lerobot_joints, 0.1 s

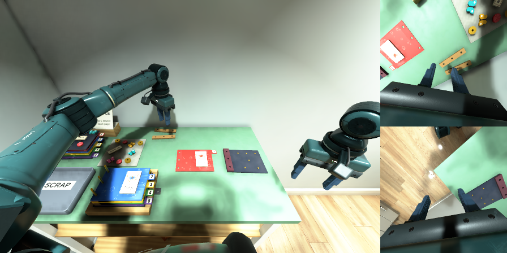R joints 100 55 -102 110 94 -84 64, 434 -241 938, 1 0 -100, 16 99 0, 68. L joints 81 35 -73 60 78 -98 -5, 593 287 934, -1 -1 -100, 49 87 -1, 38. Torso joints 368. Base. Camera 112 23 1309, 76 23 -61, 28 -96 0
{"right_j1.pos": 100.4, "right_j2.pos": 54.9, "right_j3.pos": -102.2, "right_j4.pos": 110.1, "right_j5.pos": 94.0, "right_j6.pos": -84.3, "right_j7.pos": 63.8, "right_grip.pos": 62, "left_j1.pos": 81.4, "left_j2.pos": 34.7, "left_j3.pos": -72.7, "left_j4.pos": 60.0, "left_j5.pos": 78.3, "left_j6.pos": -97.5, "left_j7.pos": -5.5, "left_grip.pos": 34, "t1.pos": 367.5, "forward.pos": 0.0, "left.pos": 0.0, "turn_left.pos": 0.0}

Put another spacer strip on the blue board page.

{"right_j1.pos": 100.4, "right_j2.pos": 54.8, "right_j3.pos": -102.2, "right_j4.pos": 110.1, "right_j5.pos": 94.0, "right_j6.pos": -84.4, "right_j7.pos": 63.9, "right_grip.pos": 62, "left_j1.pos": 81.4, "left_j2.pos": 34.8, "left_j3.pos": -72.6, "left_j4.pos": 60.2, "left_j5.pos": 78.3, "left_j6.pos": -97.5, "left_j7.pos": -5.4, "left_grip.pos": 34, "t1.pos": 367.5, "forward.pos": -0.9, "left.pos": -0.2, "turn_left.pos": -4.5}
